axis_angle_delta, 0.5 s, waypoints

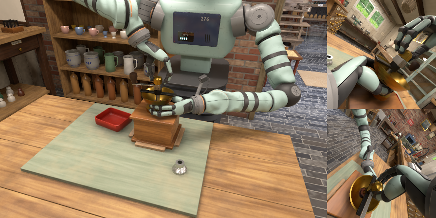R 463 -49 217, 0 0 -100, 17 99 0, 29, tips 13 18 104, 20 60 105, 6 60 105. L 464 -54 136, -9 -100 -2, -100 9 0, 49, tips 12 -10 105, 16 -69 105, 3 -74 105. Base. Camera 1073 136 488, -83 -23 -51, -27 96 2

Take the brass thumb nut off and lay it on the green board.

right position: -0.1 0.0 0.0; rotation: -0.13 -0.04 0.99 3.7; gripper: 2.1; thumb: 0.0 0.3 0.0; index: 0.0 -0.6 0.0; middle: 0.0 -0.7 0.0
left position: 0.0 0.1 0.1; rotation: 0.91 -0.29 -0.31 1.0; gripper: 3.3; thumb: 0.1 -1.1 -0.1; index: 0.2 0.5 0.0; middle: -0.2 0.6 -0.1
base: 0.0 0.0 0.0
